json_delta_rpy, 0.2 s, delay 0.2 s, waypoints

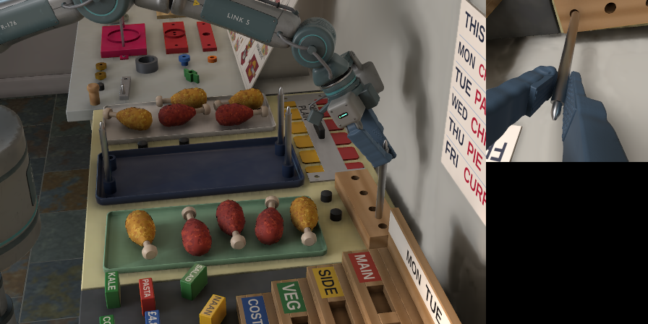R 761 -504 187, 42 -36 -83, 66 76 0, 13. Camera 77 -1534 912, 31 80 -52, 93 -38 -2

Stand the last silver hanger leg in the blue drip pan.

{"arm": {"position": {"x": -61.9, "y": 79.7, "z": 24.1}, "rotation": {"roll": 2.6, "pitch": 4.9, "yaw": -12.8}, "grip": 0.00}}
